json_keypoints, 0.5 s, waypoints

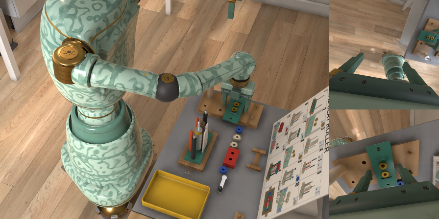R 591 19 41, 0 -3 -100, 100 -2 0, 72. L 490 296 270, 0 0 -100, 0 -100 0, 110. Base. Camera 769 -1088 1280, -25 61 -75, 93 37 -2
{"right": {"points": [591.0, 22.5, 160.5, 545.7, 20.0, 40.3, 637.3, 18.4, 40.7]}, "left": {"points": [489.4, 296.3, 389.7, 489.6, 230.8, 270.0, 489.5, 360.8, 269.5]}, "base": [0.0, 0.0, 0.000]}

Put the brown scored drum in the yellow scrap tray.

{"right": {"points": [556.9, -10.5, 251.7, 534.2, -79.3, 153.5, 578.5, -80.0, 153.8]}, "left": {"points": [489.1, 296.4, 390.0, 489.3, 230.9, 270.2, 489.3, 360.9, 269.7]}, "base": [0.0, 0.1, 0.000]}
